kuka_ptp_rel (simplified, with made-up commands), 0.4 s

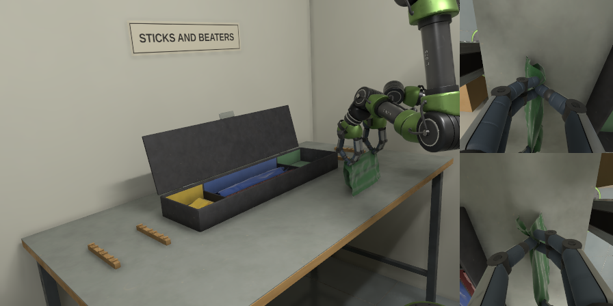R joints -29 -21 126 -19 -69 -151, 362 -104 920, 0 0 -100, -100 -1 0, 0, tips 0 -7 145, 12 4 146, -12 4 147. L joints -32 -21 125 -22 -71 -146, 359 91 920, 0 0 -100, 100 2 0, 0, tips 0 7 145, 12 -3 146, -12 -3 146. Torso joints 716. Base. Camera -291 1261 1295, 72 -65 -24, -68 -72 -8

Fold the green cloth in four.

R: PTP_REL {A1 -0.08, A2 0.62, A3 3.20, A4 0.36, A5 -3.65, A6 -1.21}
L: PTP_REL {A1 0.00, A2 0.73, A3 3.14, A4 0.42, A5 -3.59, A6 -1.48}
